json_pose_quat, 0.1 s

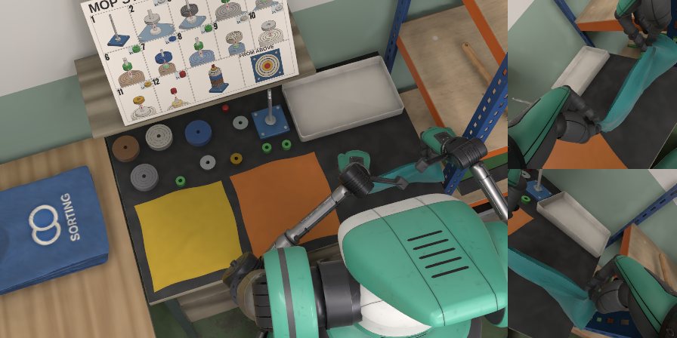R 415 -211 146, -5 -1 -100, 98 20 -5, 0, tips 11 46 121, 22 51 126, 4 58 125, -13 48 122, -28 49 109. L 378 -26 145, -6 -1 -100, -97 24 6, 0, tips 15 -36 125, 21 -51 126, 4 -49 126, -13 -47 122, -28 -49 109. Base. Camera -261 254 1709, 41 -1 -91, -12 -99 -4
{"right": {"position": [0.415, -0.211, 0.146], "rotation": [0.014, -0.631, -0.775, 0.020], "gripper": 0.000, "thumb": [0.011, 0.046, 0.121], "index": [0.022, 0.051, 0.126], "middle": [0.004, 0.058, 0.125], "ring": [-0.013, 0.048, 0.122], "little": [-0.028, 0.049, 0.109]}, "left": {"position": [0.378, -0.026, 0.145], "rotation": [0.028, 0.618, -0.785, -0.016], "gripper": 0.000, "thumb": [0.015, -0.036, 0.125], "index": [0.021, -0.051, 0.126], "middle": [0.004, -0.049, 0.126], "ring": [-0.013, -0.047, 0.122], "little": [-0.028, -0.049, 0.109]}, "base": [0.000, 0.000, 0.000]}

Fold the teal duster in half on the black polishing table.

{"right": {"position": [0.410, -0.212, 0.138], "rotation": [0.043, -0.630, -0.774, 0.052], "thumb": [0.019, 0.072, 0.106], "index": [0.018, 0.027, 0.114], "middle": [0.004, 0.047, 0.121]}, "left": {"position": [0.371, -0.020, 0.138], "rotation": [0.068, 0.620, -0.781, -0.033], "thumb": [0.017, -0.061, 0.116], "index": [0.019, -0.037, 0.120], "middle": [0.005, -0.041, 0.122]}}
